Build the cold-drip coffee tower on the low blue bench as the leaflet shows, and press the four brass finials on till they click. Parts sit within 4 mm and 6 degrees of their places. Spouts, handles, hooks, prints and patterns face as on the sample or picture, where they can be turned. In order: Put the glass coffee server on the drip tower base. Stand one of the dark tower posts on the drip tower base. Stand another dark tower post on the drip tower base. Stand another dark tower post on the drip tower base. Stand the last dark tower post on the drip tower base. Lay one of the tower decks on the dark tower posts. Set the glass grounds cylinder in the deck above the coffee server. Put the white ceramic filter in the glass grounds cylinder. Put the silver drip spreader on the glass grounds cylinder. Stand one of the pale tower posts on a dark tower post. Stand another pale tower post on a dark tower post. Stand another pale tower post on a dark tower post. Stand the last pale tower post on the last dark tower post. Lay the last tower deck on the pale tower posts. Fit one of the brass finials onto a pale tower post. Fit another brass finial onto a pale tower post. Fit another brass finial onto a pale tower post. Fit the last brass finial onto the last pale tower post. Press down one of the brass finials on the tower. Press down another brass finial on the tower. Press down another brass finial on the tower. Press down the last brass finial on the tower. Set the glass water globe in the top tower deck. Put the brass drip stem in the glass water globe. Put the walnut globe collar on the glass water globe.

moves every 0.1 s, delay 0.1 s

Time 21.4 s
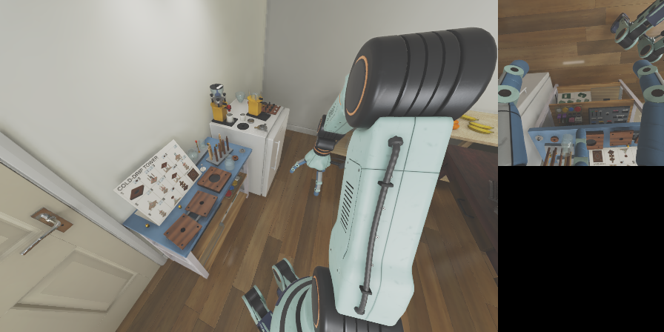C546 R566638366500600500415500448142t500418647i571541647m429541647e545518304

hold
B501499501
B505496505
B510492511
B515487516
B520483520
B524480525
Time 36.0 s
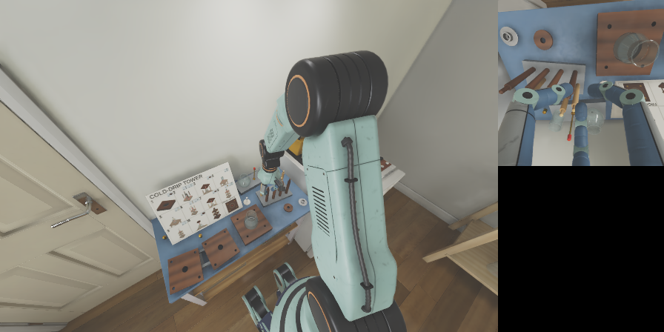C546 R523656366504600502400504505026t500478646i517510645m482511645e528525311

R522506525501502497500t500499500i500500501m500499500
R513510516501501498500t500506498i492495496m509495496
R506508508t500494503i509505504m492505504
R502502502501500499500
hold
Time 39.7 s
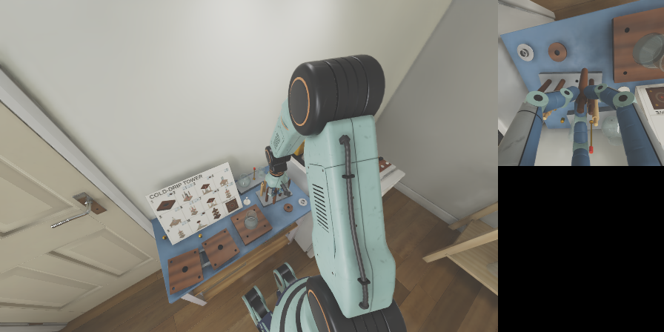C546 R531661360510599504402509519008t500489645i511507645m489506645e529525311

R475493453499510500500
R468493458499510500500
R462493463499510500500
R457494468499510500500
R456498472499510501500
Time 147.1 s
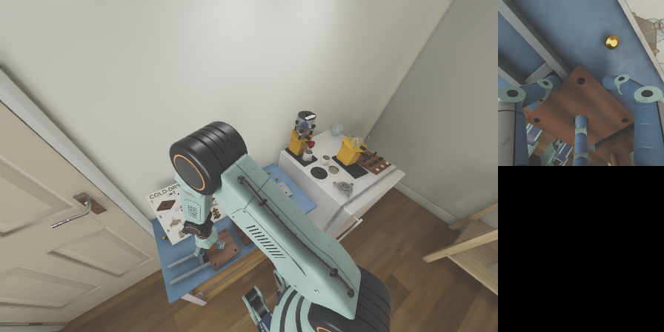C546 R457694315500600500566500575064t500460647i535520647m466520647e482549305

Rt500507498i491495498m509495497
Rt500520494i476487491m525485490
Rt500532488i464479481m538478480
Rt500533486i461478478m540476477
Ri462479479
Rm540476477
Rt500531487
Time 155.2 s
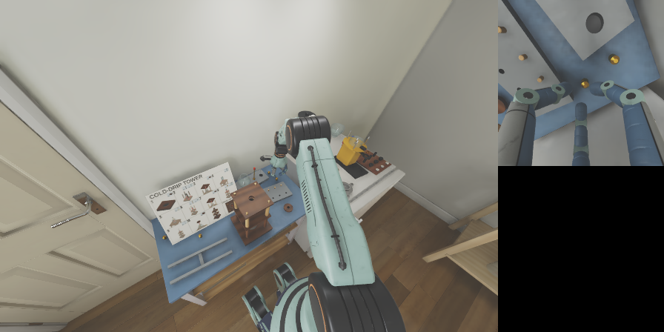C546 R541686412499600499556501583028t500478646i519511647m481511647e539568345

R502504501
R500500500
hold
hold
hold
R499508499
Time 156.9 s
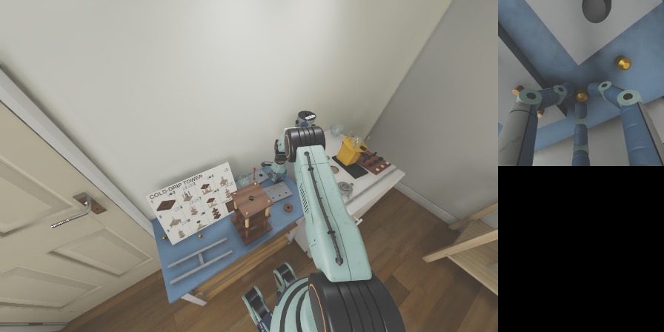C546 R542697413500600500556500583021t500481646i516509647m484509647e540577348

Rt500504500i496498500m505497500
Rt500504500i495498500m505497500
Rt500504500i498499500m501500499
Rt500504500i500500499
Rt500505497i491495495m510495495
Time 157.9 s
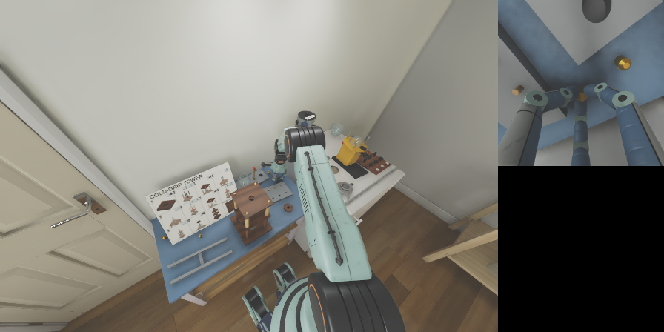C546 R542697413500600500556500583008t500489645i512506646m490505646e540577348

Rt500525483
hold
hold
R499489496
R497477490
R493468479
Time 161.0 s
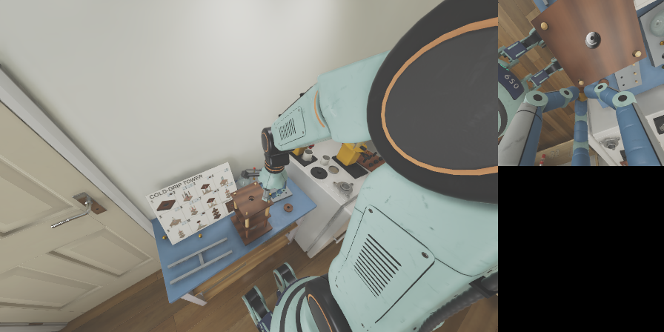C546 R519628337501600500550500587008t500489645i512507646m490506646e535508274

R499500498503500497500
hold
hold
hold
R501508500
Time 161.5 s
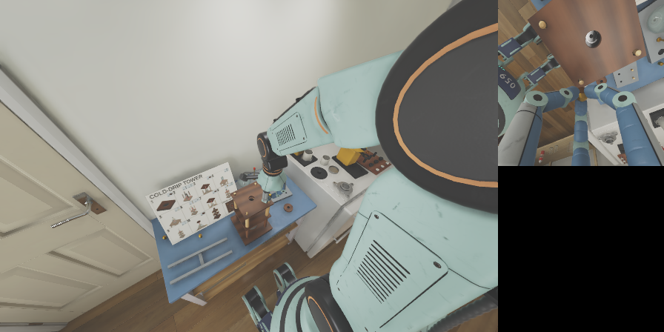C546 R519628336504600503550495586008t500489645i511507646m490506646e536507272

R501515500
R500515501501500500500
R500511500
R500509499
R500509500
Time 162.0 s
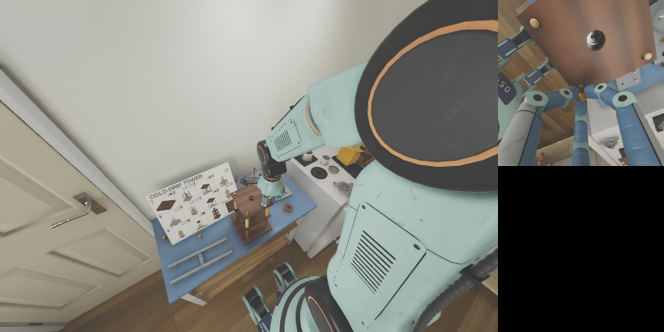C546 R519635336504600504550494586008t500489645i511507646m490506646e534508277

R500512500
R500513499
R500518499t500525482i465479468m535479467
R500521499
R501521499
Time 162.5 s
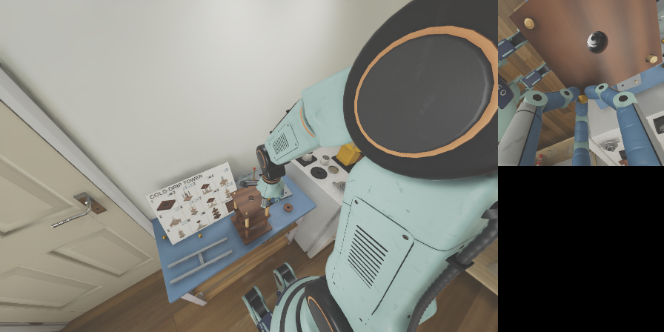C546 R518637337504600506550493586007t500490643i511508645m490507645e533509280

R501519499
R499501502500500500500t500525484i465479471m535479470
hold
hold
hold
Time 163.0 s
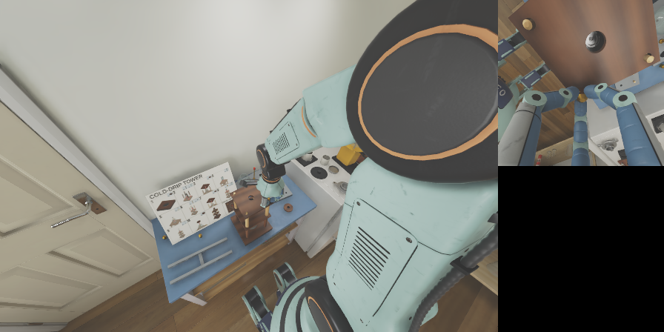C546 R518637337504600506550493586008t500489644i511507645m490505645e533509279

hold
R500504500
R500502499
hold
R501501500
R501500500
R500500500
R500498500t500517491i476487484m524487484
R500495500t500503499i495497498m505498498
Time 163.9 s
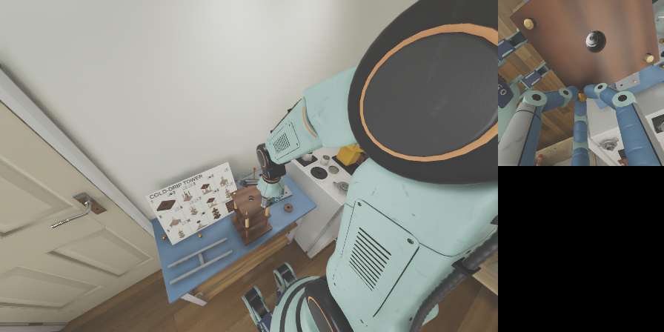C546 R518636337504600506550493586008t500489644i511506646m490505645e534509278

R500493500t500498500i501501500m499501500
Rt500497499i503502499m497502499
Rt500494499i506504499m494504499
Rt500492501i506504500m493505500
Rt500495502
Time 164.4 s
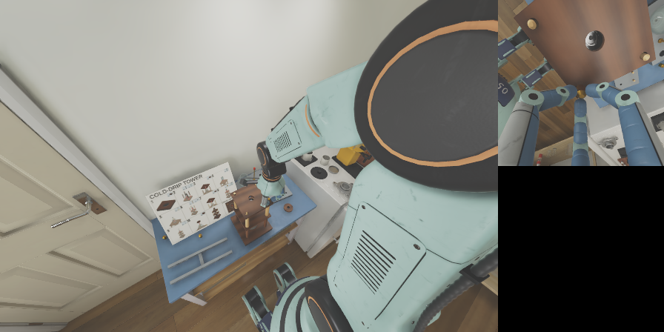C546 R518634337504600506550493586016t500484645i515508646m487507646e534508277

R500496500
R498485499500498500500t500499500
R492478498499496500500t500499500
R480481496499494500500
R467489495499491500500
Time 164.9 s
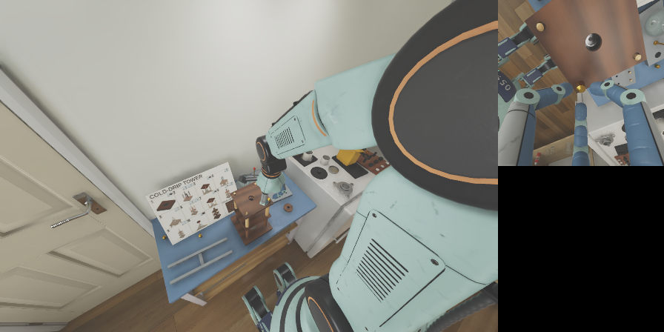C546 R517629337504600506547493588028t500478646i519511647m481511646e535507272

R457498495499489500500
R451507494498488500500
R450512493498488500500
R450515493499488500500
R451517493499487501500
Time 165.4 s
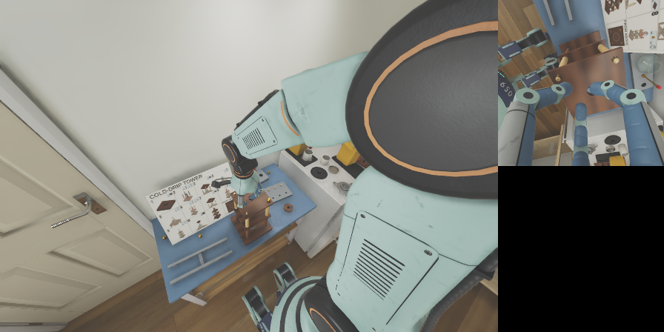C546 R494629333504600504529495596028t500478646i519511647m481511646e531509278

R451518494498487501500
R451519494498488501500
R452521494499488501500
R454524494499487501500
R457528495499487501500
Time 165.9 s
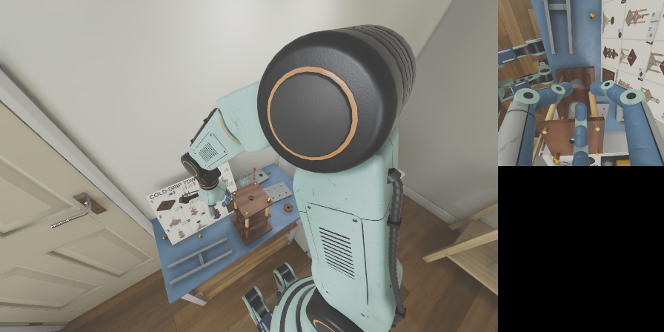C546 R468638330503600503506497600028t500478646i519511647m481511646e516516288

R461534495499488502500
R466538495499488502500
R471542496499488501500
R476546497499488501500
R482548498499487501500
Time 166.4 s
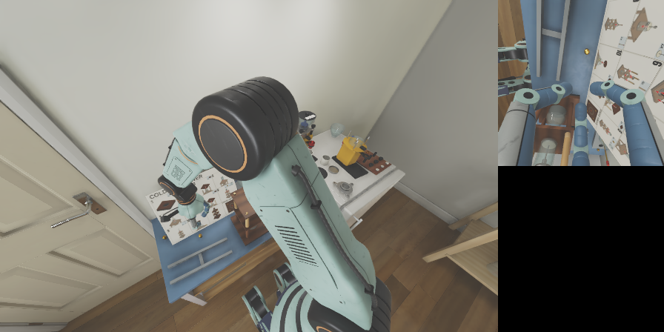C546 R448657327502600501483499599028t500478646i519511647m481511646e497530297

R489549499499488501500
R494550500499488501500
R498546500500489501500
R500536500500491501500
R501525500500494501500
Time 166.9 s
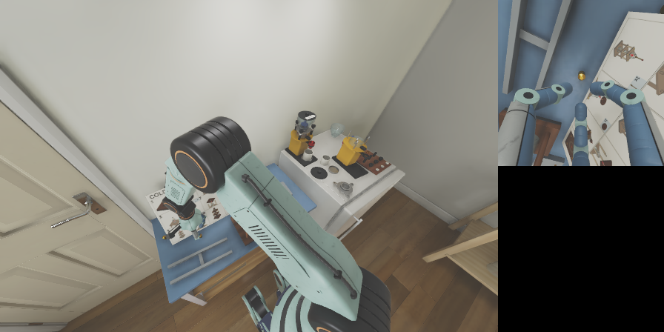C546 R442683327501600500461501592028t500478646i519511647m481511646e483547304

R500511500
hold
hold
hold
hold
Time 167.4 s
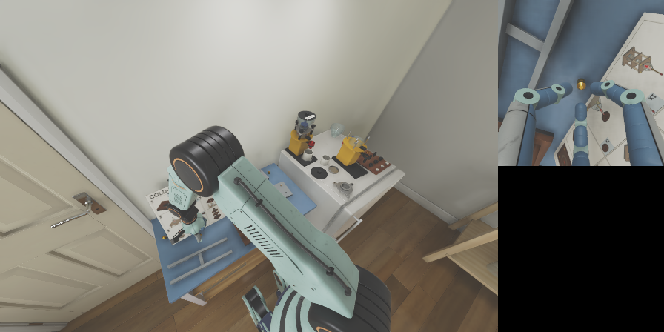C546 R442689327501600500456500590028t500478646i519511647m481511646e481552306

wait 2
R501501499
hold
R500500500
hold
R500500500
R500507500
R500515501499500501500
R499517501
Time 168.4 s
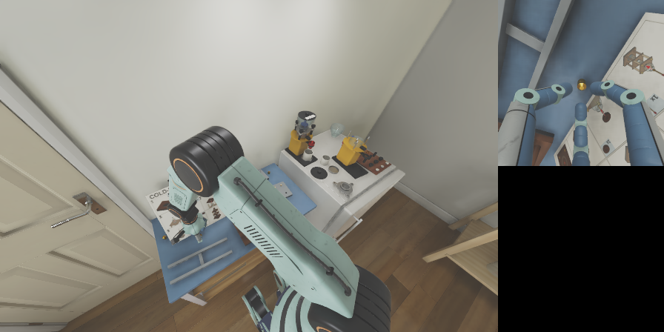C546 R442691327501600500456500590028t500478646i519511647m481511646e480553306

R500516500
R500510500
hold
R500500500
hold
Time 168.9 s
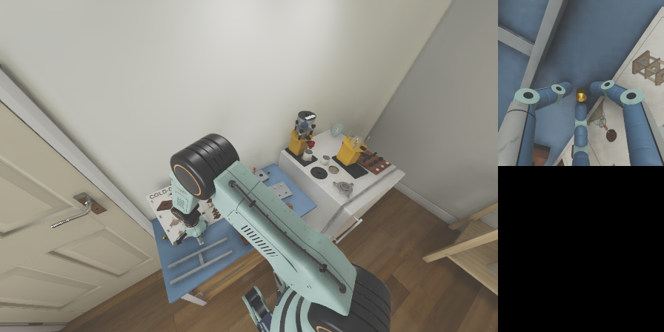C546 R442697327500600499456501590028t500478646i519511647m481511646e478558308

Rt500503500i497498500m503499500
Rt500504500i496497500m504498500
Rt500504500i496497500m504498500
Rt500504500i495497500m504497500
Rt500504500i495498500m504497500
Rt500504500i495498500m504498500
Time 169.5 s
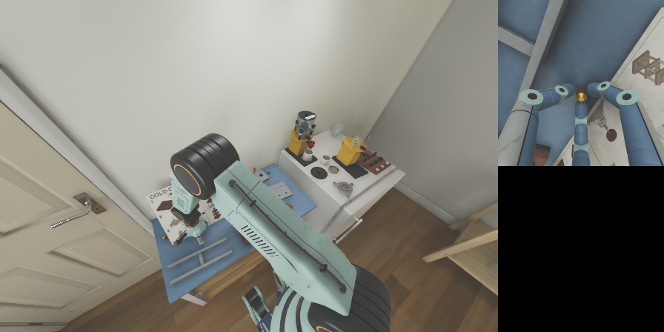C546 R442697327500600499456501590019t500483646i515508647m485509647e478558308

Rt500504500i495497500m505498500
Rt500504501i499500500m501500500
Rt500502499i495497497m505497497
Rt500514492i480489487m520489487
Rt500524483i468481473m532482474
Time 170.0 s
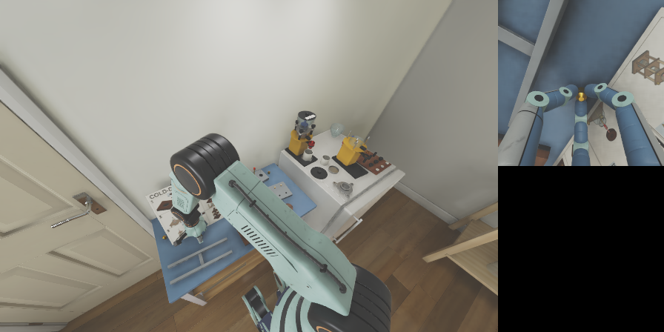C546 R442697327500600499456501590012t500487647i512507647m487507647e479557308

Rt500528480i464479467m535480468
hold
Rt500526482
Ri465480467
hold
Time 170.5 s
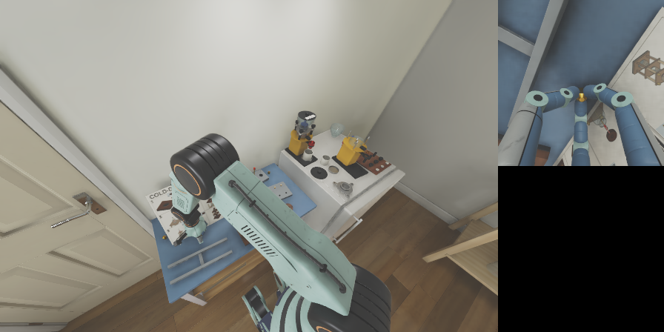C546 R442697327500600499456501590008t500489645i511506646m489506646e478558308

hold
R501488500
R502474500
R507463500500501500500
R513457500500502500500
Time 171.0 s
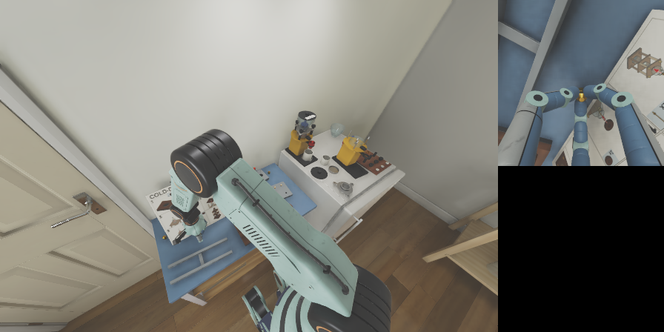C546 R442692327499600499456501590008t500489645i510506646m489506646e481553307

R519454500
R524455499500502499500
R528458499
R530459499499502499500
R532462499
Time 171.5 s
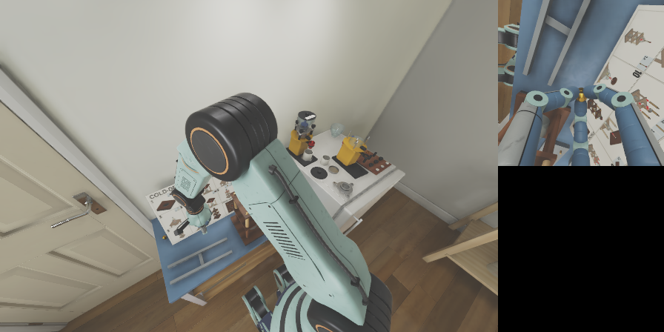C546 R453668326499600500459500591008t500489645i510506646m489506646e495533300

R533463499500501499500
R535463499500502499500i465480468m535482469
R536464499
R537465499499502500500
R537465499500502499500
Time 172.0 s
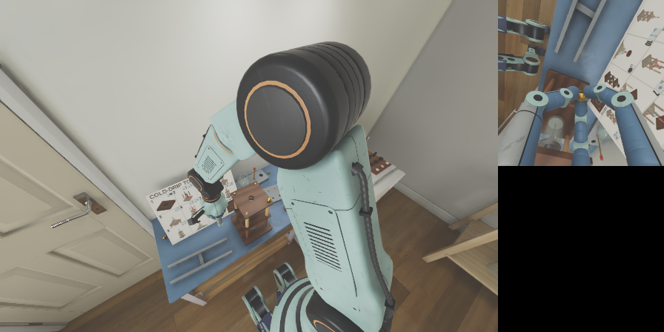C546 R471647326499600499462500592008t500489645i510506646m489506646e514517291

R537466499500502499500
R537467499
R534472499499501499500
R529479500500502499500
R521491500
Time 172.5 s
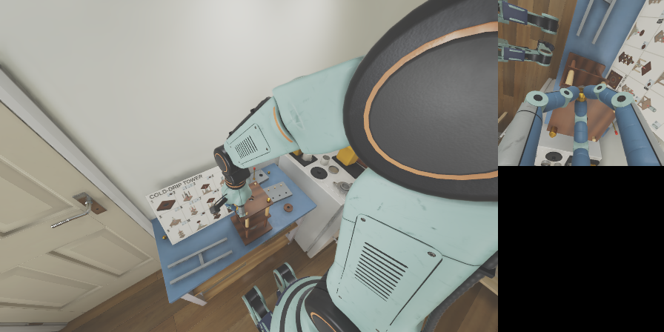C546 R491629325499600499465501594008t500489645i510506646m489506646e532508276

R512502500
R505505500499500499500
hold
hold
hold
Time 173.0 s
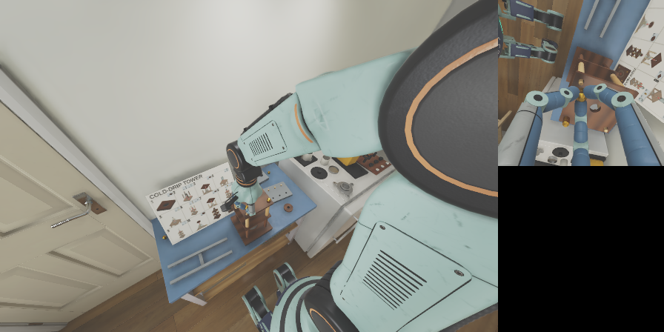C546 R497628325500600498466501594008t500489645i510506646m489506646e535507272

R499508500
R499515500
R499514500
R500510500
R501509499
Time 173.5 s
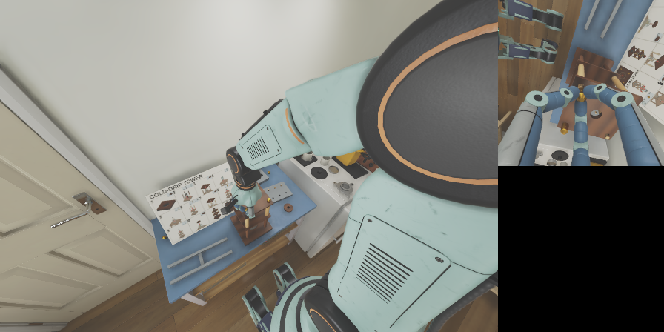C546 R497633324500600498466502594008t500489645i510506646m489506646e533508275

R500510499
R500512500i465481468m536482468
R500513500
R501517500t500526482i465480469m535480469
R501521499
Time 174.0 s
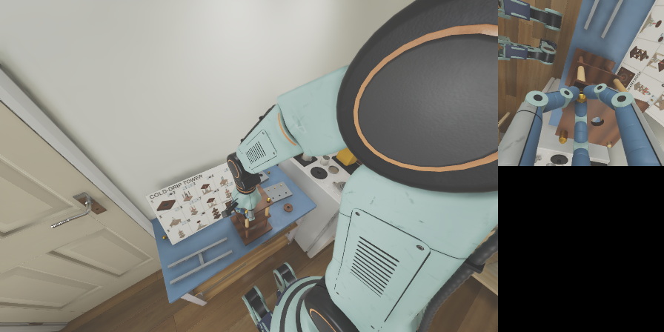C546 R497637325500600499466501594007t500490644i510506645m489506645e531509278

R500521499
R500518500
R500512500
R500505500
R500504500
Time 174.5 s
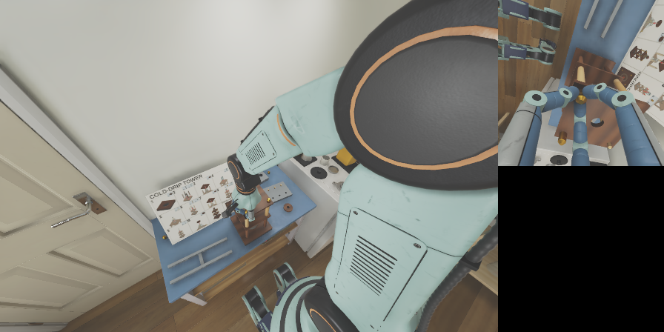C546 R497637325499600499466501594007t500489644i510505645m489505644e531509279

hold
hold
R500502500t500515492i480489487m520490488
R500501500t500501500i499500500m501500500
Rt500498500i501501500m499501500
Rt500496500i503502500m497502500
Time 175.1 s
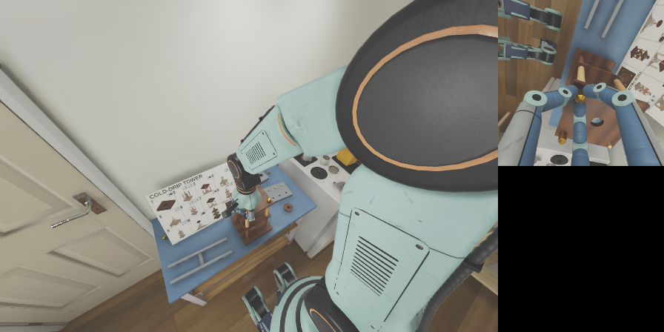C546 R497637325500600499466501594011t500487646i512505646m487505646e531509278

Rt500494500i506504500m495504500
Rt500492501i508506501m494505501
R500500500i508506502m493506502
R500495500i508506502m493506502
R500489500i506505502m494505502
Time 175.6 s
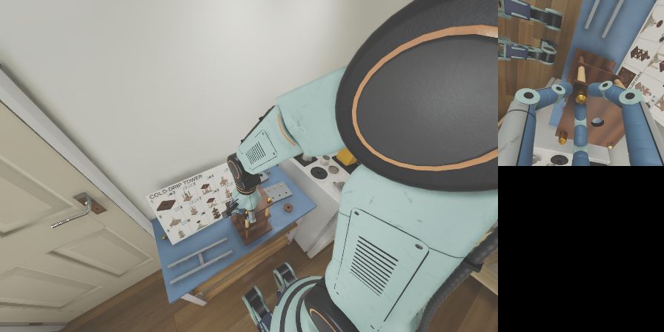C546 R497637324500600498466501594026t500478646i518510646m482510646e531509278

R500486500i501501501m499501501
R500488499i498499500m501499500
R500492500i497498500m502498500
Rm502499500
hold
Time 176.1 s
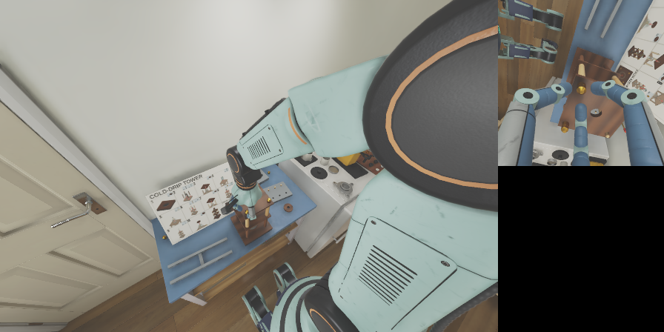C546 R497631324500600498466501594030t500477646i520512647m480512647e534508274

hold
R502491506i499499500m501499500
R505484515500501501500t500501500
R511487529500502501500
R515494540500503500500
R517501546500503500500
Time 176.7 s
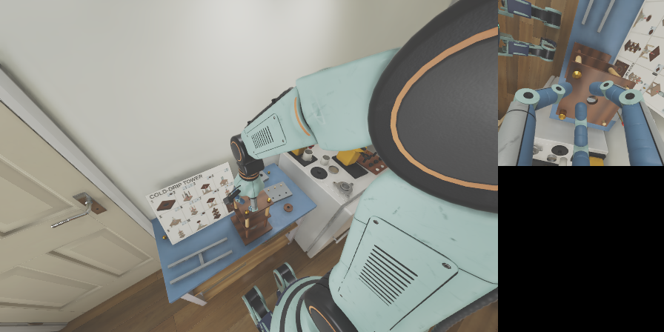C546 R500627331499600498467501594027t500478646i518511647m481511647e534508275

R517506548500502501500
R518509548501502501500
R518511547501502501500
R518512547501503501500
R517512547
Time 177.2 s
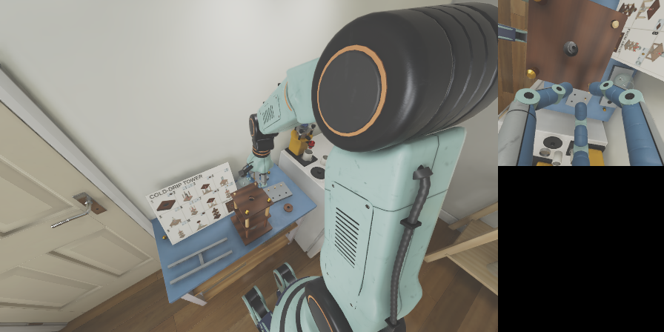C546 R509630357496600498472501596027t500478646i518511647m481511647e530514292

R517513547501502500500
R517513547500503501500
R518512547500503501500
R518512547501503501500
R517513546
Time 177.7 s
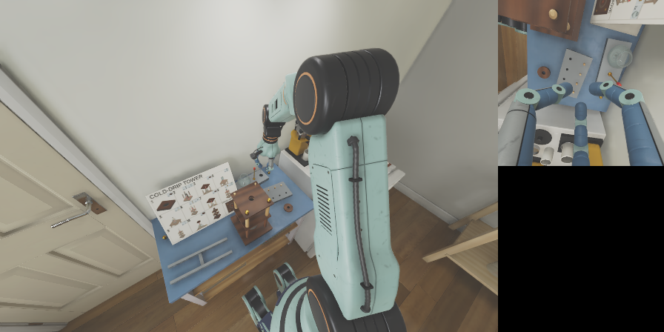C546 R519636383495600497476501597027t500478646i518511647m481511647e531525312

R516514546501502501500
R516517546501503501500
R516521544501503501500
R514526540501502501500
R511531537501502501500
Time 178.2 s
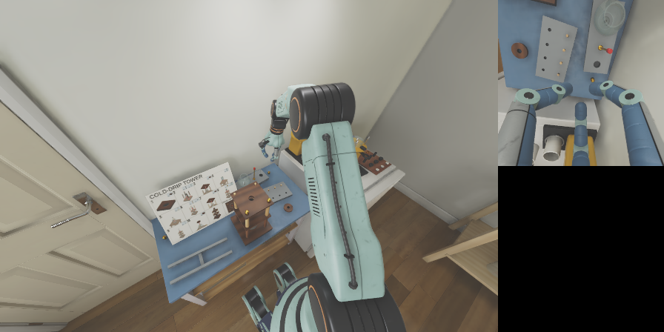C546 R528645408493600498481501598027t500478646i518511647m481511647e535543331

R508538532500503501500
R507544527500503501500
R504547520501503500500
R501549514501502500500
R498549508501502501500
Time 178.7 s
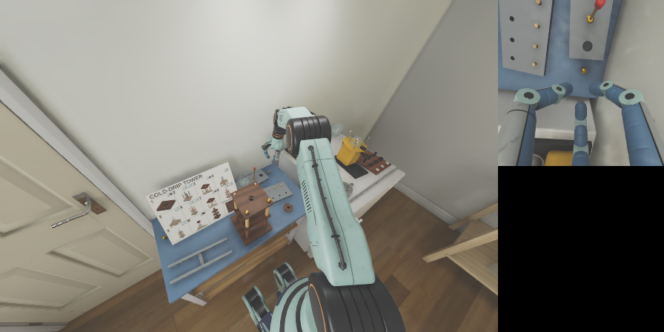C546 R533666424491600498486501599027t500478646i518511647m481511647e539569345

R497548504501503501500
R497539501
R497528500500501501500
R498514500
hold
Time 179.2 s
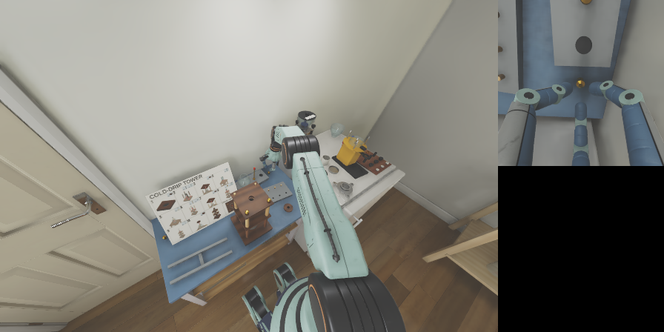C546 R532689426490599498489501599027t500478646i518511647m481510647e539587349

R499500500501500500500
hold
R500500500
R500501500
R500508499
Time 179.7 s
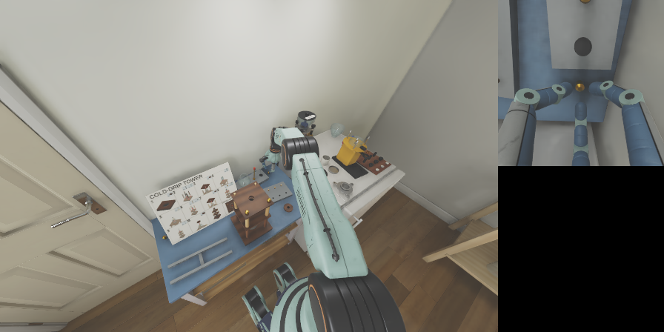C546 R532690426489599499489500599027t500478646i518511647m481510647e539587350

R500516499
R501517500
R500515500
R500509500
hold
